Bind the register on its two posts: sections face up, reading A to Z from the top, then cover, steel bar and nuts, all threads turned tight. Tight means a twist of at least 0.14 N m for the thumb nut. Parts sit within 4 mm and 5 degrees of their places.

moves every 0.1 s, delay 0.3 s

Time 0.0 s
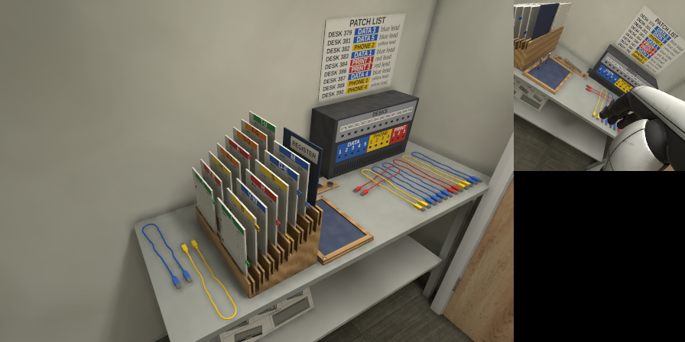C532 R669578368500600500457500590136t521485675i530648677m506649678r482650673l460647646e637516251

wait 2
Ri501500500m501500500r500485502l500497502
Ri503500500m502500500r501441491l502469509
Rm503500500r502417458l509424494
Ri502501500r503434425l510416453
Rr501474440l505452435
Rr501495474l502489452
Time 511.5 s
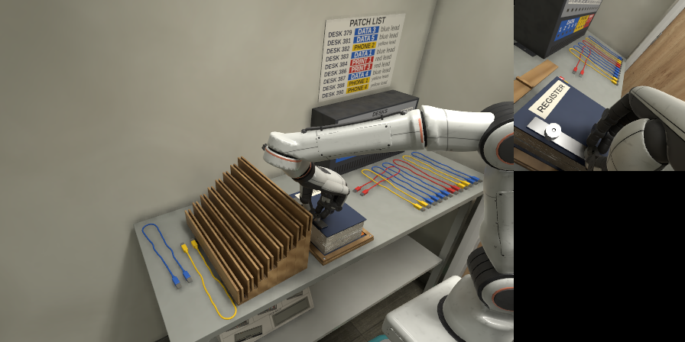C532 R542645425501600503593497535011t520547676i534579678m509580678r486561580l469559572e608560374

R501503500498553501500
R501503500498548500500
R501503500499543501500
R501502500499528502500
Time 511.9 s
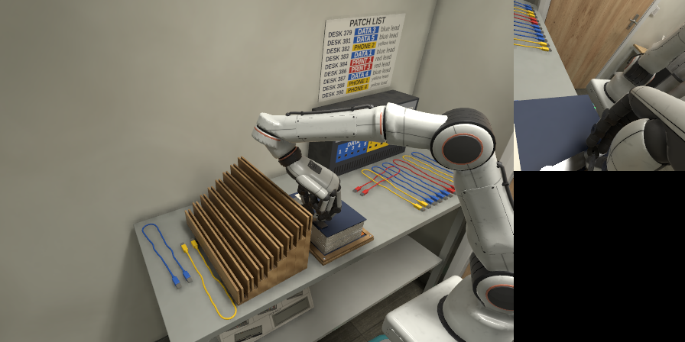C532 R542645425503600500584498445011t520547676i534578678m508580677r486560584l470558576e598567388

R501502500499512502500
hold
hold
Rt501504499i499498499
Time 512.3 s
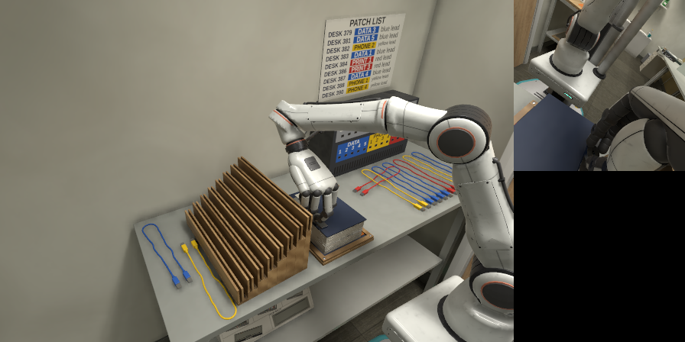C532 R542645424503600498544497410011t520547677i534578678m508579677r486560584l470558576e601567391

Rt500501500i500499500m500499500
Rt500499500i500501500m500501500
Rt500499500i500501500m500502500
Rt500498500i500502500m500503500
Rt500498500i500503500m500503500
Rt501494499i500511500m500509500r500499502l500499502
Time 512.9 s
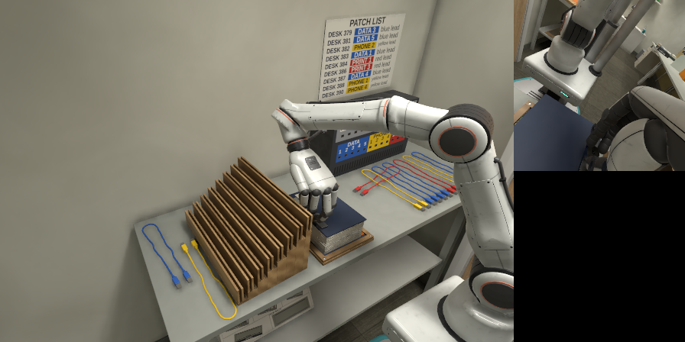C532 R542645424503600498544497410012t520546677i534579678m509579677r486560584l470558576e602567391

Rt502490500i500517501m500511501r500499503
Rt501493500i499514500l500499502
Rt501500500i500504500r500500503l500500502
Rt500504500l500500502
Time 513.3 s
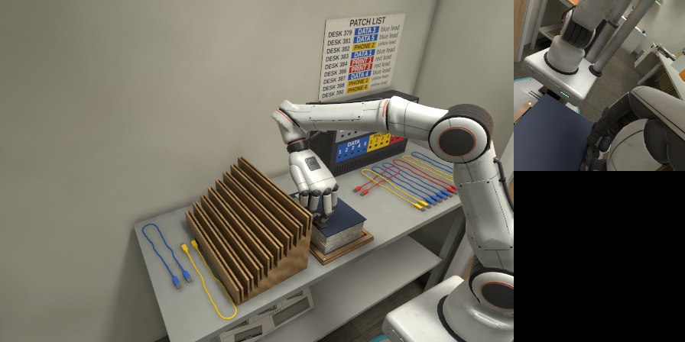C532 R542645424502600498544497410021t520542676i534584678m509585677r486559585l469558577e601567391

R502498501i500497500r500500503l501500502
R501498501500495500500r499500503l501500502
R500498501500479500500r499500503l500500502
R500499500500464500500l500500502
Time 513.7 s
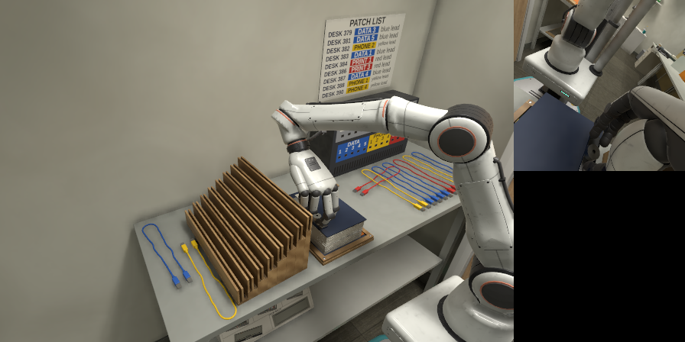C532 R541646424502600498544497410035t521538676i534595678m509593678r486559588l469557580e602567391

R500500499500455500500r500499502l500500502
R500500498500450500500
R500499498501446499500l501499501
R501499498501445499500r500499501l501499501
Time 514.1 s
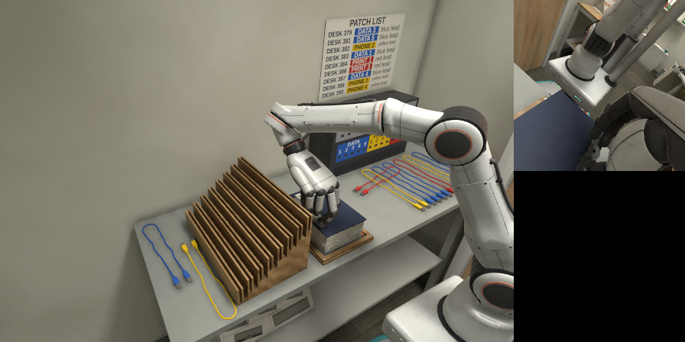C532 R541645425502600498568497427033t521539677i534593678m509593678r485559592l469557582e598568390

R501499498501445499500
R502499498501445499500
R502498498501445500500
R502498499501445500500
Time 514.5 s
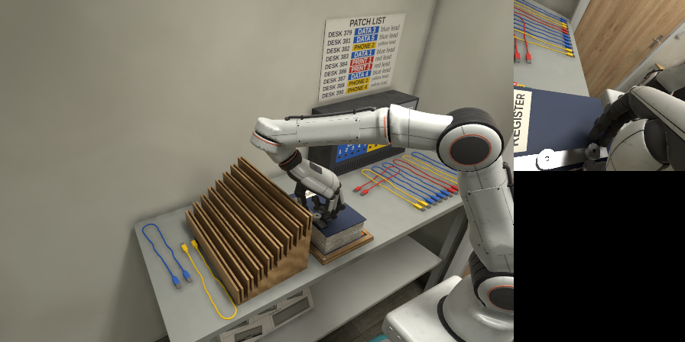C532 R541645425502600500600498497033t521539677i534593678m509593678r486557593l469556584e600565380

R502499498501445501500
R501499498500447501500
R502499499500448501500
R502499500500450501500
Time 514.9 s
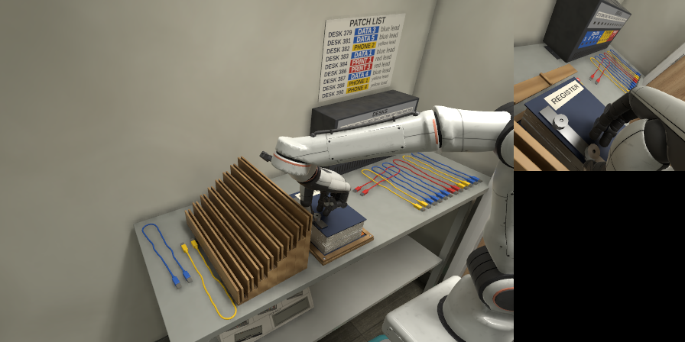C532 R542645425502600502569497572033t521539677i534593678m509593678r486557594l469556584e618557370

R502499499500454502500
R502498499501463502500
R502498499501469502500
R502499500500471502500
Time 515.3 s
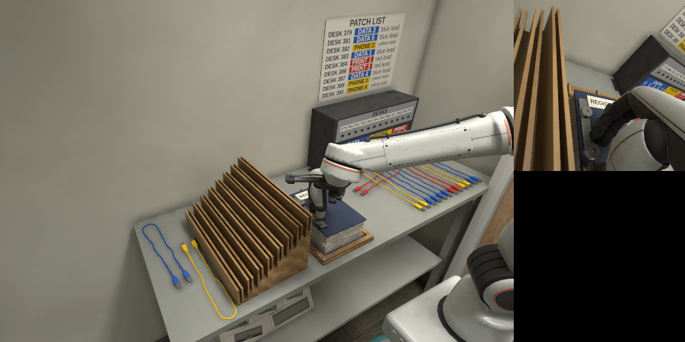C532 R542645424501600502497498600033t521539677i534593678m509593678r486557594l469556584e643555363

R502499501499473502500
R501499501500477502500
R501499501500479502500
R501499500500481501500
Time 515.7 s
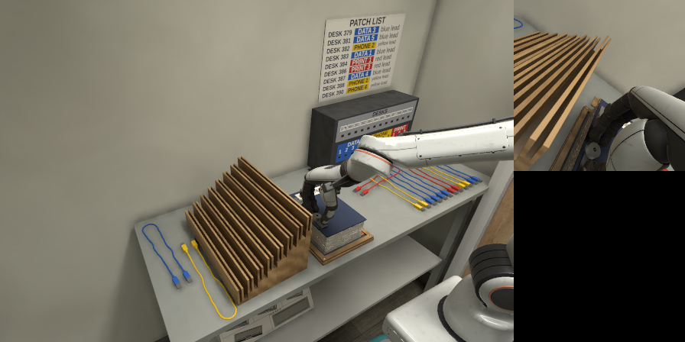C532 R542645424499600502448498586033t521539677i534593678m509593678r486557594l469556584e656557356

R501499501500481501500
R501499501499481501500
R501499502499481501500
R501499501499480501500
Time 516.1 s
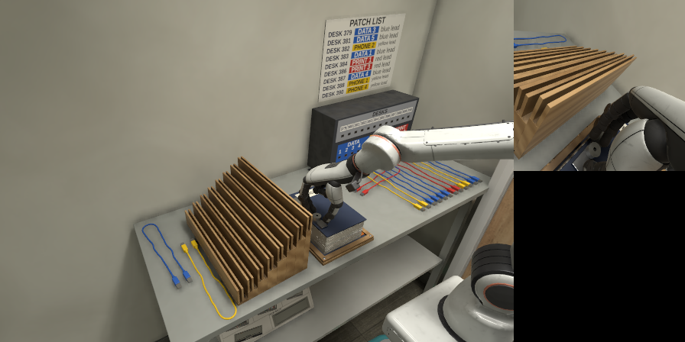C532 R542645424498600502423498564033t521539677i534593678m509593678r486557594l469556584e657558352

R501500501499480501500
R500499501499480501500
R500499501499480501500
R500500501499478501500
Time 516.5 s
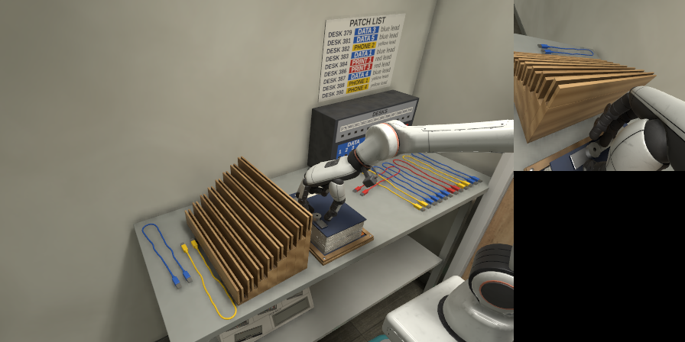C532 R542645424498600501408498538033t521539677i534593678m509593678r486557594l469556584e653558351

R501500501499473501500
R501500501499470500500
R500500501499467500500
R500500501499462500500
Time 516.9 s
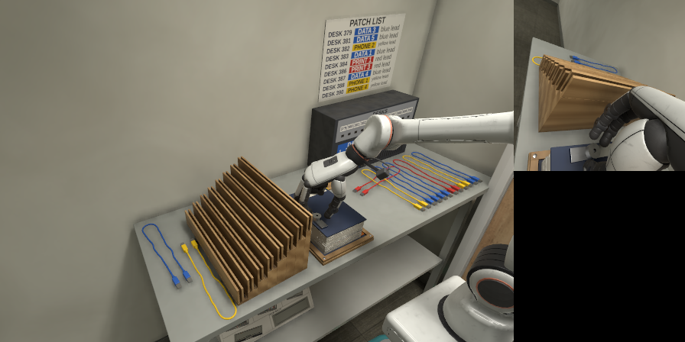C532 R542645425497600500400497507033t521539677i534593678m509593678r486557594l469556584e646556355

R500500502499457499500
R500501501499454499500
R499502499499450499500
R499502499498460498500t500505500i500495500m500494500
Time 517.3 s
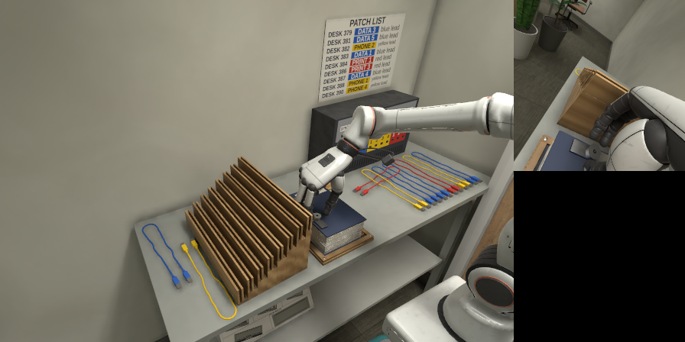C532 R542645425497600499410497457033t521539677i534593678m509593678r486557594l469556584e635555367

R499502500498481498500t500511500i500490500
R501501500t500505500i500495500m500494500
Rt500499500i500495500m500495500
Rt501503499i500499500m500498499r500500499
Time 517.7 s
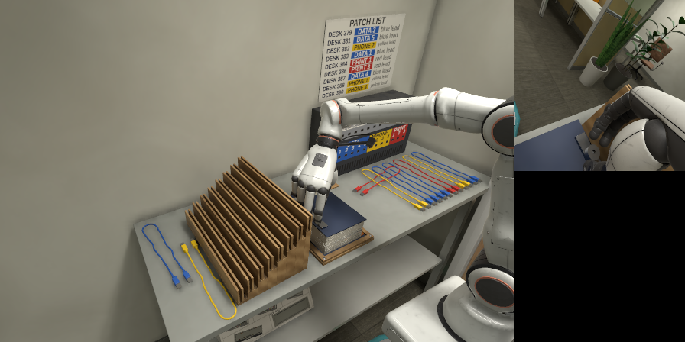C532 R541645425498600498456497410030t521540677i534592678m509592678r486557594l469556584e620559383

Rt501508498i499498499m500498498r500501496l501501497
Rt501510497i499498498m500498498r500500496l501501496
Rt501508498m500499499r500500496
R501499499500511500500i500497499r500500496l501501497
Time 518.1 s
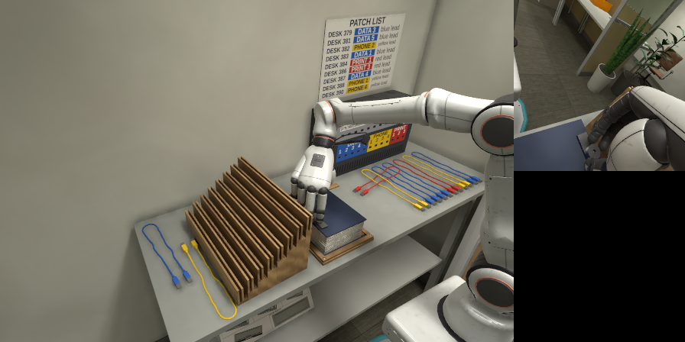C532 R541646425499600497460497408019t521544677i534585678m508584678r486557594l469556584e618559385

R501499498500531500500t502509498m500498499r500501496l501501497
R502499498501545500500r500501496l500501497
R502499498501548501500i499497499r500501496l500501497
R501499498501547501500r500501496l500501497
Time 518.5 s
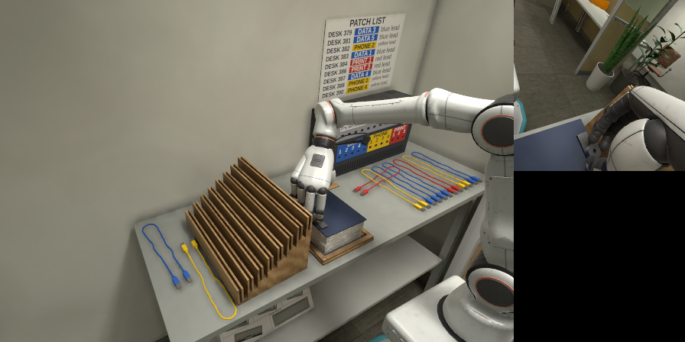C532 R541646425499600497454497411017t520546676i533585677m509584676r486557588l470557580e619559384

R501499499501542501500r500501496l500501497
R501499499501536501500t502510497i500496499m500497499r500501497l500501497
R501499499502532502500r500502498
R501499498502530501500r499502498
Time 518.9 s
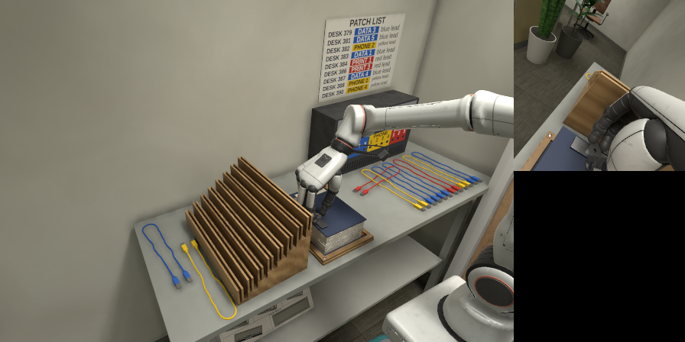C532 R542646425499600497409498460017t520546676i533585677m509584676r486558583l469559575e634555368

R501499498502526501500
R500499499501521500500
R500499499501520500500
R501499499501520500500
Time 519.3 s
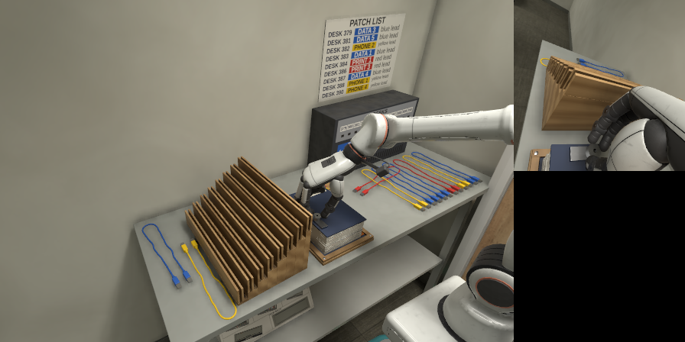C532 R542646425498600499400498509016t520547676i534585677m509584676r486560580l469560573e645556356

R501499499501520500500
R500500500501520500500
R500500500501519500500
R500499500501519500500
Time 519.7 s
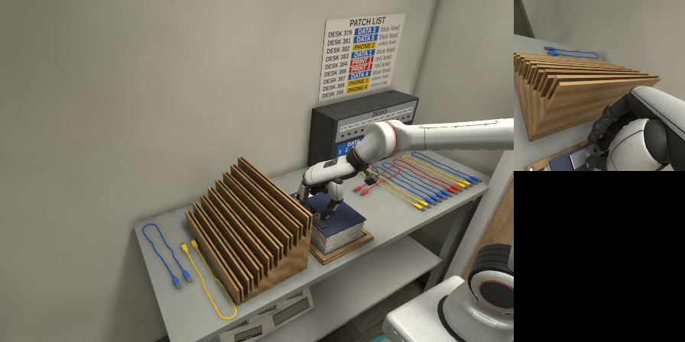C532 R542646425498600500408498540016t520547676i534585677m509584677r485561580l469560572e652557352

R500499500501519500500
R500500500501519500500t503508499m500496499
R500500500501521500500
R500500500501525499500
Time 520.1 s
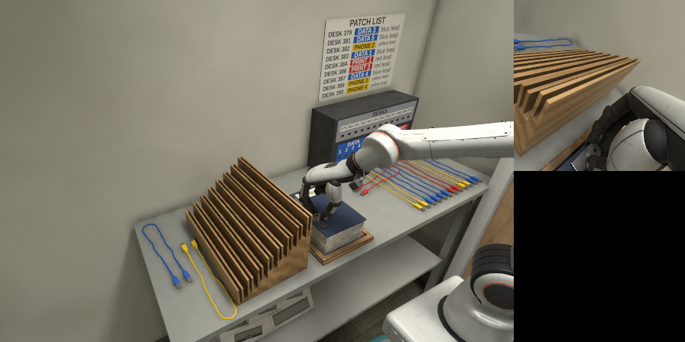C532 R542646425498600500424498565016t520547676i534585677m509584677r485561580l469560572e656558352

R500500500501528499500
R500500500501529500500
R500500501501534500500
R500500501500542499500t502510497i499494499m500495498
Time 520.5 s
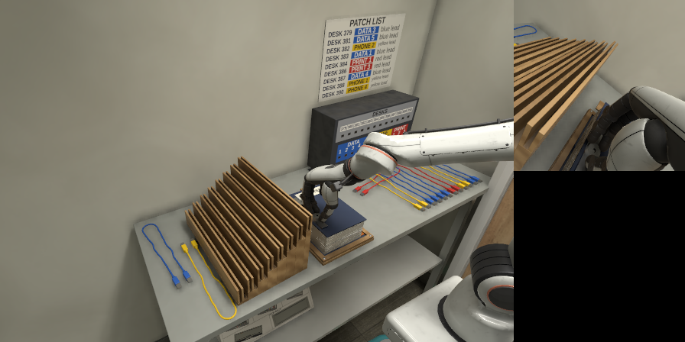C532 R542646425498600501449498586016t521547676i534585677m509584677r485561580l469560572e656558356

R499500501500547498500
R499500501500550498500
R500501501500552499500t501506498i499498499m500500501r500500501l501499501
R500501501500554499500t501505499r500499503l501498503
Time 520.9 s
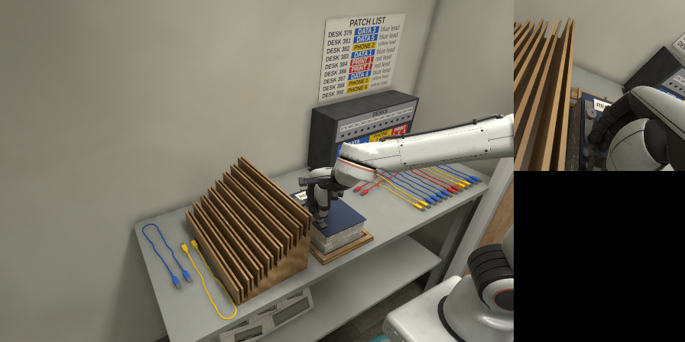C532 R542645425498600502499498600015t522547677i534584678m509582676r485561580l469560572e644555362

R500501501500555498500
R501502501499554499500t502505499i500499500m500500499r500499503l501499503
R501502502499556499500m500499499
R501502502499555499500r500500502
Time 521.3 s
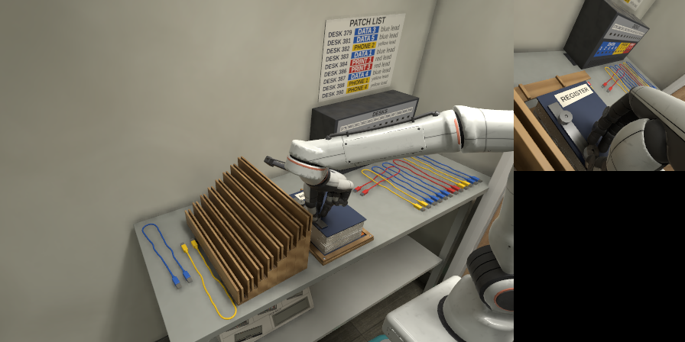C532 R542645424500600503570498571014t521547676i533583677m509581677r486560581l469558574e619557369

R501502502499555499500m500501501
R502502502499555500500
R503502501499553500500
R503501501499548500500t503505499
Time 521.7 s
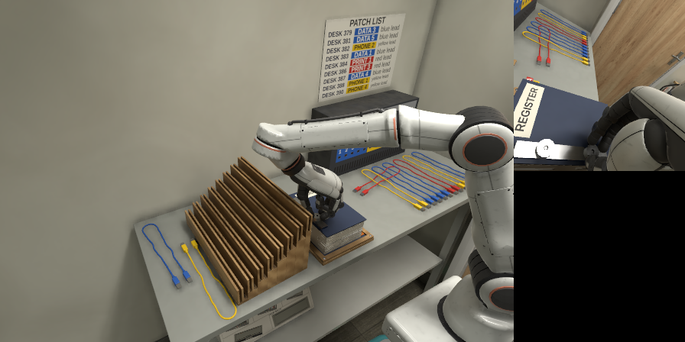C532 R541645424503600501600498496013t520547676i533582677m509581676r486559584l469557577e600564380

R503502501499545500500
R503501500500532500500m500499499
R503501500500515501500
hold
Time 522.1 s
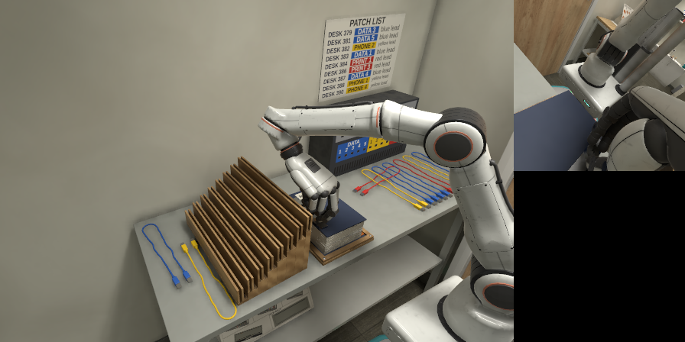C532 R541645425503600499568497427014t520547676i533582677m509582677r486559585l469557577e598568390

hold
hold
Rt502503500
Rt500499500m500501500
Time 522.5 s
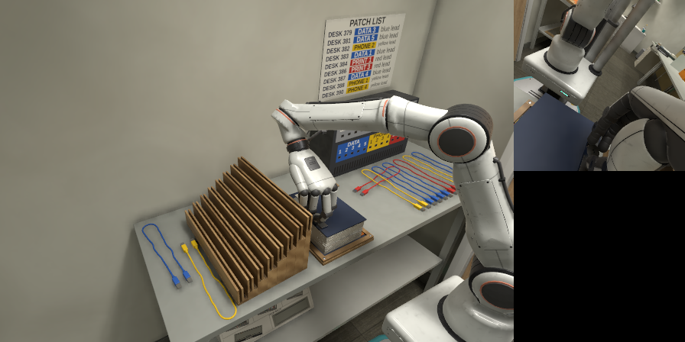C532 R541645425502600498544497410014t520547676i533582677m509582676r486559585l469557577e602567391

Ri500501500
Rt500498500i500502500m500502500
Rt501498500i500503500m500503500
Rt501497500i500504500m500504500
Rt502494500i500508500m500509501r500500503l500499502
Rt502494500l501498504
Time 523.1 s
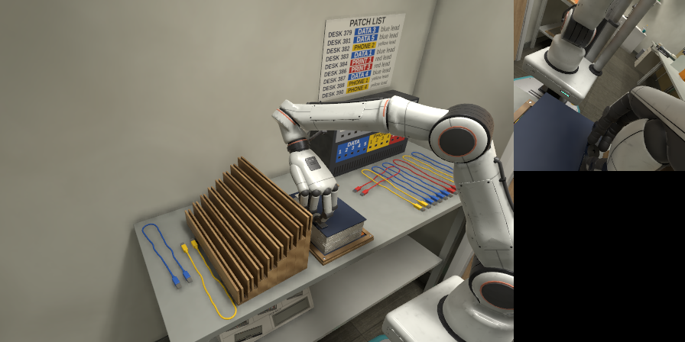C532 R541645425502600498544497410018t519545676i533584677m509583676r486559585l469557577e602567391

Rt501497500i500505501m500505501r500500503l501498504
Rr500500503l501499504
R501498500t500501500r500500503
R501497500m500501500r500500503l500500502
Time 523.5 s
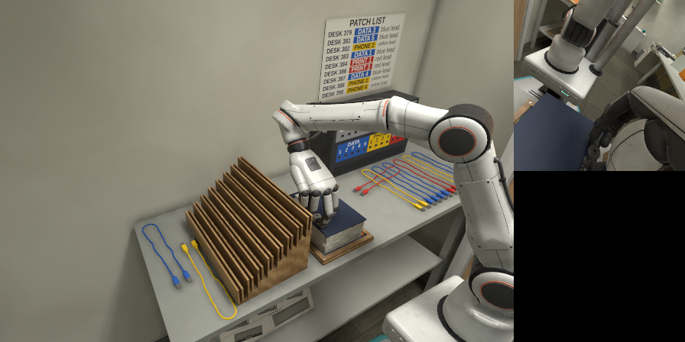C532 R542646425502600498544497410033t521538676i533592678m509593677r486559588l470555581e602567391

R500498501500489500500r500499502l500500502
R500499501500471500500r500499502
R500500500500460500500
R500500498500453499500r500499501
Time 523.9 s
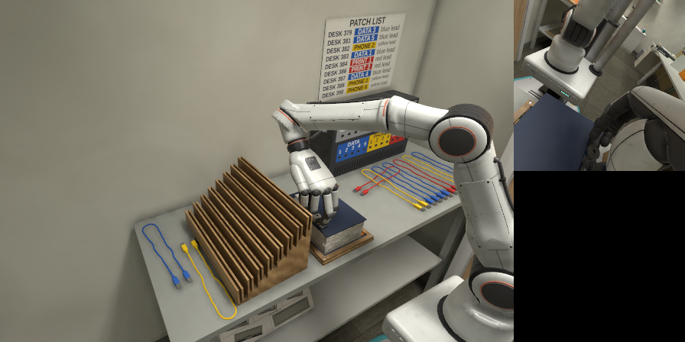C532 R542645425502600498545497411033t521539676i533593678m509593678r486559592l470555583e602567391

R500499498501448499500
R500499498501446499500
R502499498500445499500
R502499498500444499500
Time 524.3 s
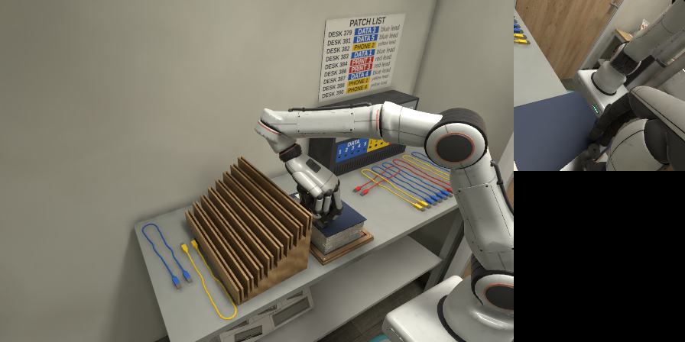C532 R541645425502600499589498455033t521539676i533593678m509594678r486557593l469555585e597568388

R501498499501445500500
R501498499501445500500
R502498498501445500500
R502498498501445501500
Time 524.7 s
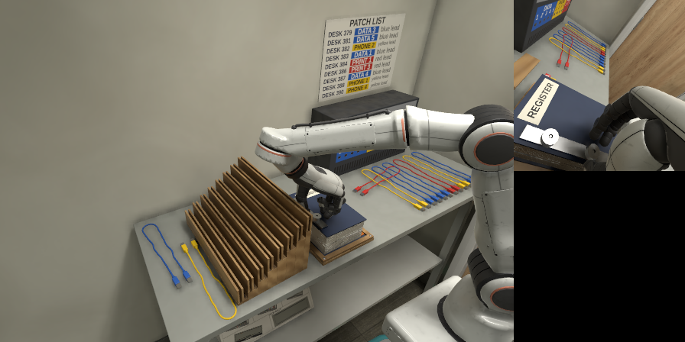C532 R541645425503600501593497536033t521539676i533593678m509594678r486557594l470555585e604562376

R502499499501446501500
R502499499500450501500
R502499499500451501500
R502498499500457502500
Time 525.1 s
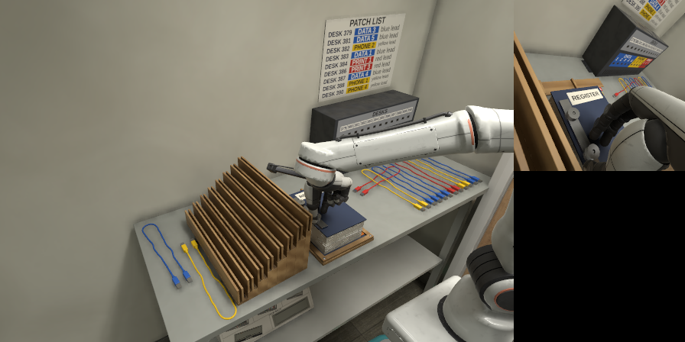C532 R541645425501600502537497593033t521539676i533593678m509594678r486557594l470555585e627556367

R502498500500465502500
R502499500500470502500
R502499500500471502500
R502499501501474502500
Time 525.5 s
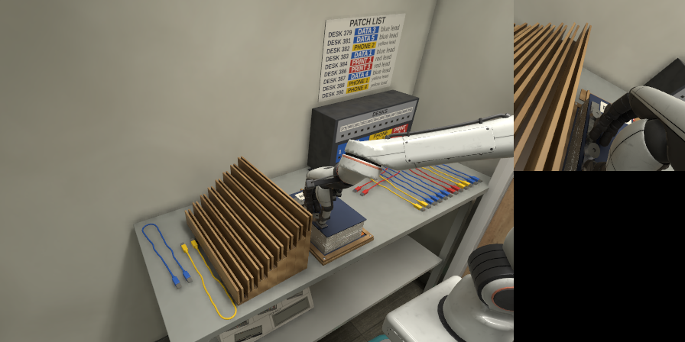C532 R542645424500600502470498595033t521539676i533593678m509594678r486557594l470555585e649556360

R501498501501478502500
R501499501500481501500
R501499501499481501500
R501499501499481501500
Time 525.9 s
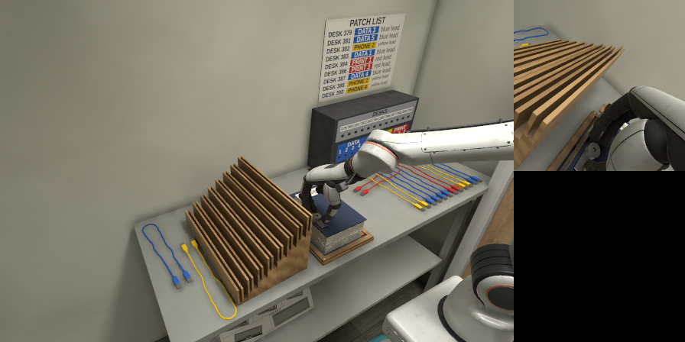C532 R542645424499600502434498575033t521539676i533593678m509594678r486557594l470555585e657558354

R501499501500481501500
R501499501500480501500
R501500501499480501500
R500500501499480501500
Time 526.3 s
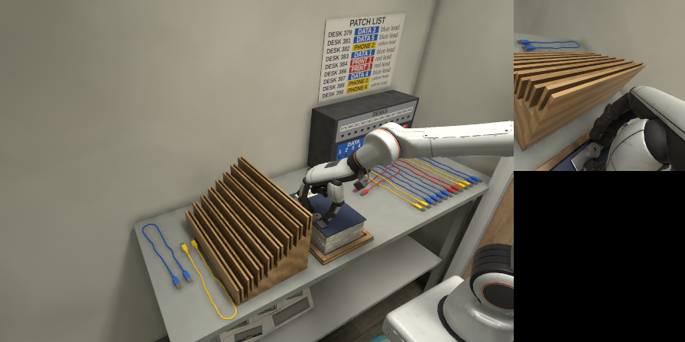C532 R542645424498600501415498553033t521539676i533593678m509594678r486557594l470555585e655558351

R500499501499480501500
R501499501499480501500
R501499501499476501500
R500500501499471500500
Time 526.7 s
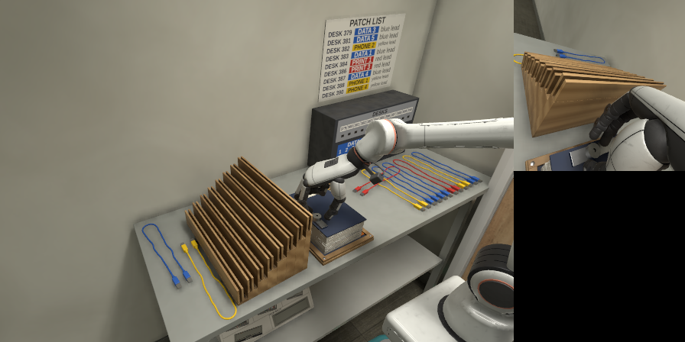C532 R542645425498600501403498525033t521539676i533593678m509594678r486557594l470555585e650557352

R500500502499469500500
R500500501499465500500
R501500501499460500500
R500501501499456499500
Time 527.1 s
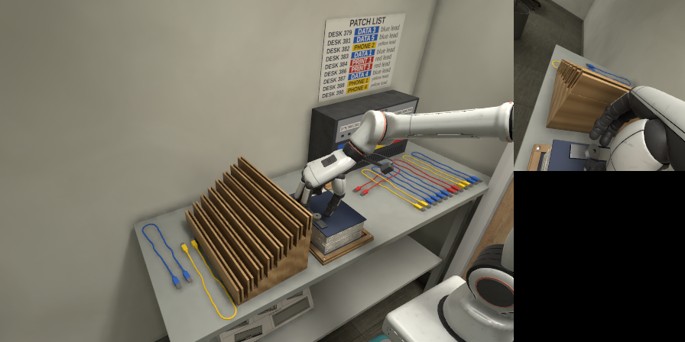C532 R542645425497600500401497485033t521539676i533593678m509594678r486557594l470555585e642555358

R499502500499453498500
R499503499499451498500t500502500i500497499m500499500
R500502500498468498500t500507500i500494499m500493500
R500501500498489498500t500510500i500495500m500490500
